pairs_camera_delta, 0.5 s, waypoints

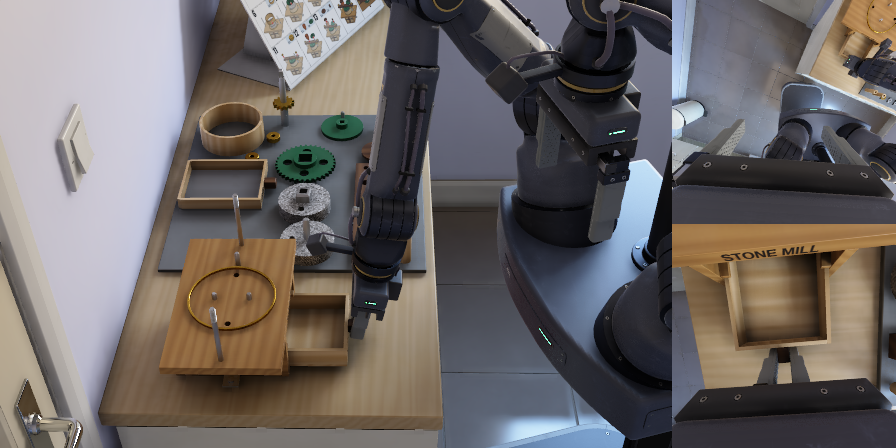R 34 154 1417, -17 75 65, 4 -65 76, 15. L 232 -33 916, 4 76 65, -25 -62 74, 110. Base. Camera 1070, -4 -76 -65

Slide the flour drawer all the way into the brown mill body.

R: position x=-77 y=+0 z=+4 rotation rx=+0.0 ry=-0.2 rz=+0.2 grip=-15 | L: position x=+0 y=+0 z=+0 rotation rx=-0.1 ry=+0.0 rz=+0.0 | base forward=+0 left=+0 turn_left=+0.0
